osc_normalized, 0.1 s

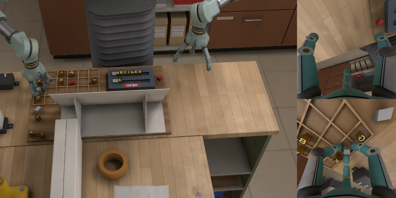R 410 -404 881, 0 0 -100, 11 -99 0, 30, tips 0 -23 147, 20 12 147, -19 11 147. L 443 260 990, 0 0 -100, 0 -100 0, 142, tips 0 82 147, 71 -41 147, -71 -41 147. Base. Camera 1572 -190 2214, -60 14 -78, 19 98 2

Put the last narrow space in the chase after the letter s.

[0.000, 0.000, 0.000, 0.000, 0.000, 0.000, 0.74, 0.000, 0.000, 0.000, 0.000, 0.000, 0.000, 0.000, 0.000, 0.000, 0.000, 0.000, 0.000, 0.000, 0.000, 0.000, -1.00, 0.000, 0.000, 0.000, 0.000, 0.000, 0.000, 0.000, 0.000, 0.000, 0.000, 0.000, 0.000]
